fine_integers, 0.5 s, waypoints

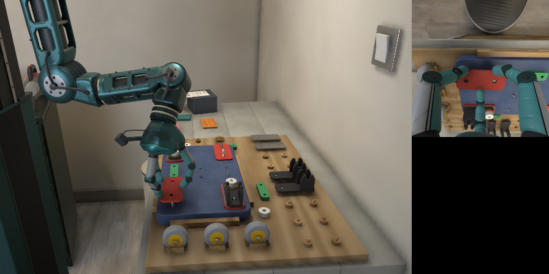R 339 -74 892, 2 0 -100, 36 93 1, 54, tips 0 -34 152, 30 17 152, -32 19 153. Base. Camera 497 -789 1323, -8 91 -40, 100 8 -1
33941,-7373,89218,5747,30648,84,5394,0,-3404,15194,2985,1723,15196,-3230,1865,15261,0,0,0

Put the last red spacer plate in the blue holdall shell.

34020,-7345,86552,5604,30602,51,3902,0,-3347,15174,2633,1509,15096,-2641,1513,15118,2,0,-1
